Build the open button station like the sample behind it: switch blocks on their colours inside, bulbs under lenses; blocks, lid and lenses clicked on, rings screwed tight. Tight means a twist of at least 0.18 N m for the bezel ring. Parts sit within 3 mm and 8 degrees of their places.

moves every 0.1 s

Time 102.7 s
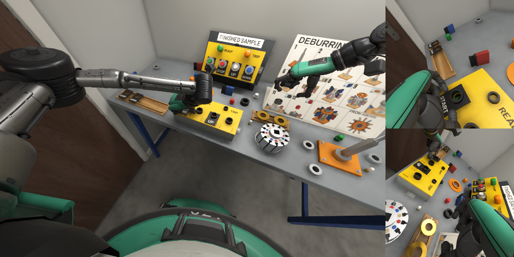C555 R587580344500600500413500549031t516515609i516579609m506544574r490541565l478539559e621534253 L490600347511597522589500455024t516480607i516426608m506455562r490458556l478458551e427536310 E509549

Lt500501500i500499500
Lt500502500i500498500
Lt500503500i500497500
Lt499505501i499495501m500501504r500500503l500501503
Lm500501506r500501504
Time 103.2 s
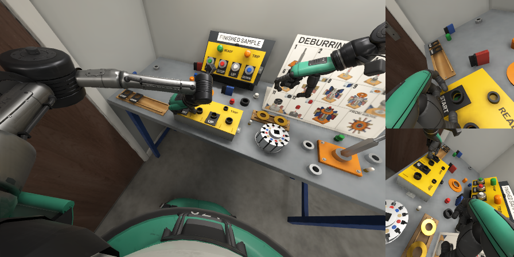C555 R587580344500600500413500549031t516515609i516579609m506544574r490541565l478539559e621534253 L490600347511597522589500455029t516483607i516423608m506456563r490458556l478459551e427536310 E509549

Lt500502501m500499507r500502507l501502506
Lm500500506
Lm500500506r500500504l500500503
L500494500r500500502l500500502
L499483500r500500502e499489501
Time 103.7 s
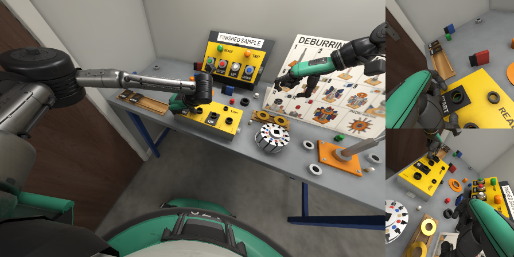C555 R587580344500600500413500549031t516515609i516579609m506544574r490541565l478539559e621534253 L490599347511597522589500455032t516485608i516421609m506456573r490459564l478460557e427536310 E509549

L487480506r500500502
L467487515498500501500r500500502l501500501
L450496523496500502500
L442500527495500503500e464493485
L440500527494499503500e467492484
